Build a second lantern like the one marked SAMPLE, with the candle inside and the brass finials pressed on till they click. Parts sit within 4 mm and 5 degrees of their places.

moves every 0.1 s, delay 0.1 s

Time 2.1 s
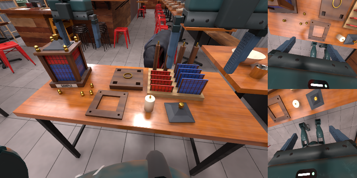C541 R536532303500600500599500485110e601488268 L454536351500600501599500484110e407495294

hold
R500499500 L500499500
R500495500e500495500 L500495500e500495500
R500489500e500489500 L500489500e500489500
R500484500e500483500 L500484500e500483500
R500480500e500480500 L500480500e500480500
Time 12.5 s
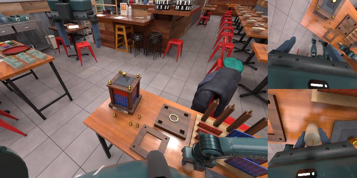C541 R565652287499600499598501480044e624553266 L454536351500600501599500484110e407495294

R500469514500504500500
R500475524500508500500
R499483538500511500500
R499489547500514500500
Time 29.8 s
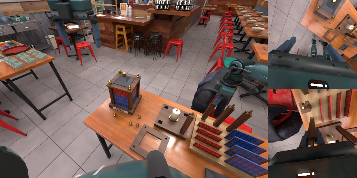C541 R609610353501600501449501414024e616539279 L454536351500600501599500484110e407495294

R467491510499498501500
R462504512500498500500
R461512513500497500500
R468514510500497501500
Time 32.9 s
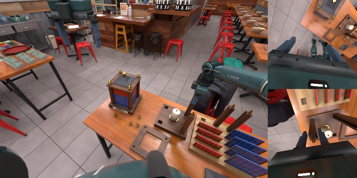C541 R587615359499600500454499411038e605541288 L454536351500600501599500484110e407495294

R505453497e507474494
R511461495
R523474490500501500500
R535485485500502500504
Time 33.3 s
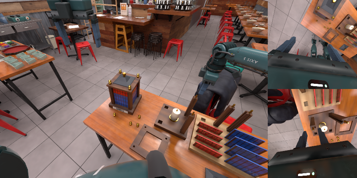C541 R591596358499600500454499411038e610532284 L454536351500600501599500485110e407494294

R544494481
R548499479500502499500
R549501479500502499500
R547502480500502500500
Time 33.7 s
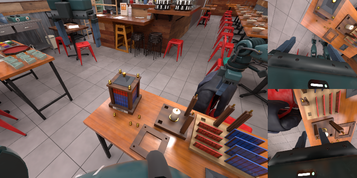C541 R610594350500600500451500413042e620532274 L454536351500600501599500484110e407494294

R540509483500502500500
R531517487
R519522492
R509521496
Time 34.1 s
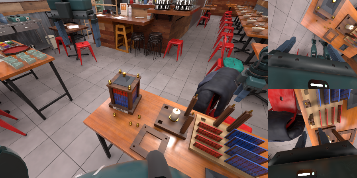C541 R626598343500600500449500414042e624535268 L454536351500600501599500484110e407494294

R503514499
R501505500500501499500
hold
R499499500500500500500
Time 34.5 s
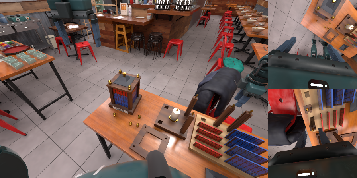C541 R628603343501600500449500414042e624537268 L454536351500600501599500485110e407494294

R499501500
R499512501
R499523501
R499530500
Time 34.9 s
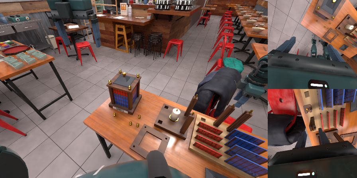C541 R627607343500600500449500414042e624539269 L454536351500600501599500484110e407494294

R499532500e496509507
R500529500e496508506
R500524500500500500500e496509506
R500517500e498510502
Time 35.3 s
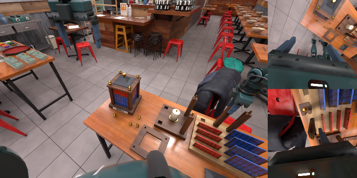C541 R627620343500600499449500414042e622543272 L454536351500600501599500485110e407495294

R500510501e498505503
R500506500e499504501
R500501500e500501500
hold
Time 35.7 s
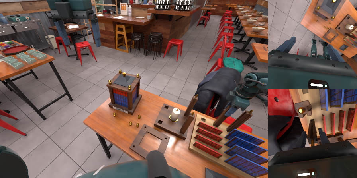C541 R627624343500600499449500414042e622545272 L454536351500600501599500484110e407495294

R500500500500500500460
R500500500500500500460
R500500500500500500462
hold
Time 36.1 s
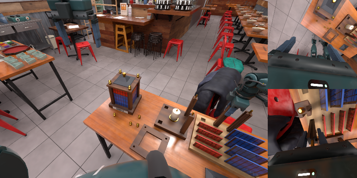C541 R627624343500600499449500414025e622545272 L454536351500600501599500484110e407494294

hold
hold
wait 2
R500483500
R499467500500499500500
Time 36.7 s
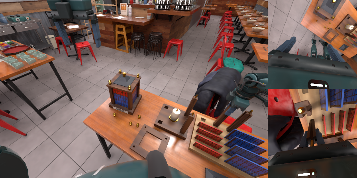C541 R627623343500600499449499414024e622544271 L454536351500600501599500484110e407494294

R493461500500496500500
R485465500500492500500
R476475501500487500500
R470485502500484500500
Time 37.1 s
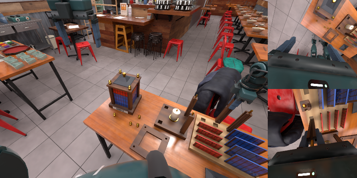C541 R623608343501600500457500410024e624537269 L454536351500600501599500484110e407494294

R467490502500482500500
R466490502500481500500
R466490501500481500500
R466489501500482501500
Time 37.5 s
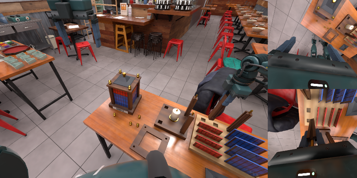C541 R608603343501600500483500401024e623535271 L454536351500600501599500485110e407494294

R465489502499482501500e493492508
R465490502499481500500
R466490501500481500500
R467490501500482500500
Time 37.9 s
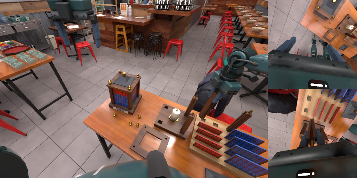C541 R593599344501600500511499401024e619533275 L454536351500600501599500484110e407494294

R466490502500481500500
R466490502500481500500
R466490502500482501500
R466490501500482501500
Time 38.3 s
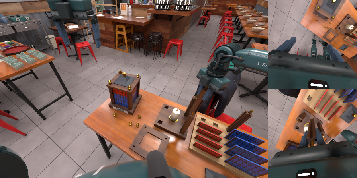C541 R578594344501600500539500408024e615531280 L454536351500600501599500484110e407494294

R466491501500481500500
R466493501500481500500
R465500502500482500500e483497514
R467509502500482500500e483502514
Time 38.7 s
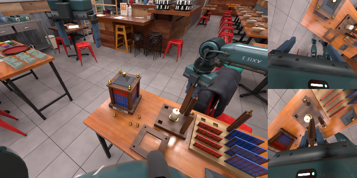C541 R563591344500600500563500422024e608530286 L454536351500600501599500485110e407495294

R469520502500483501500e483507514
R470529502500484501500e482512514
R472537501500485500500
R475539501500486500500
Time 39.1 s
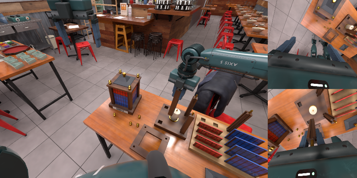C541 R550600345500600500581500441024e600534292 L454535351500600501599500485110e407494294

R481533501500489500500
R487524501500493500500
R493512500
R498503500501499500500
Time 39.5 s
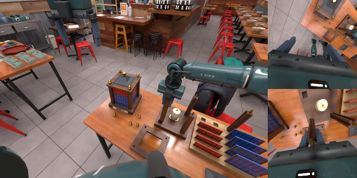C541 R542613345500600499588500453024e595540295 L454535351500600501599500485110e407494293

hold
hold
R499507500
R498514500
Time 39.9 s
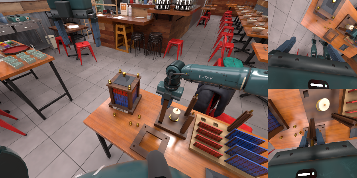C541 R542614345500600500588500453024e595540295 L454535351500600501599500484110e407494294

R498515499
R500511499
R500506500
hold
